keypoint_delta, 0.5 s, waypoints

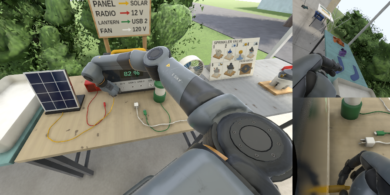R -220 488 516, -27 85 46, 88 41 -24, 0, tips 13 35 107, 25 54 110, 6 45 63, -14 43 56. L -555 121 -169, -16 25 95, 97 -15 21, 96, tips 17 13 122, 29 -106 123, 6 -107 125, -18 -107 121. Base. Head -32 46. Camera 540, 0 72 69, 100 0 0

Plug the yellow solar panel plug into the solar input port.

R501500497496498501504502499t506515492i498485489m500500502r500500501 L500500500 B500500500
